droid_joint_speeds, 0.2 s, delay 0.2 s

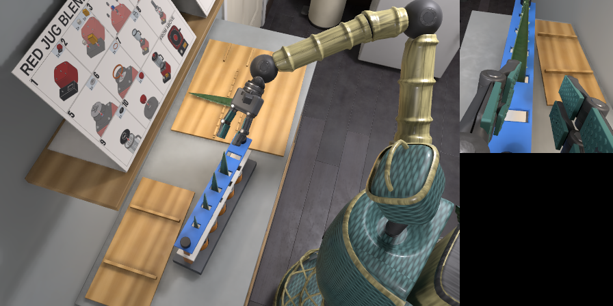R joints 152 39 44 116 10 -42 106, 586 19 1111, -7 84 -53, 100 6 -5, 44. Torso joints 434. Base. Camera 145 605 2223, 31 -41 -86, -80 -60 0

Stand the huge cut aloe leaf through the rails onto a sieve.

[0.29, -0.37, -0.43, -0.14, -0.15, -0.06, 0.40, 0.61, 0.000, 0.000, 0.000, 0.00]
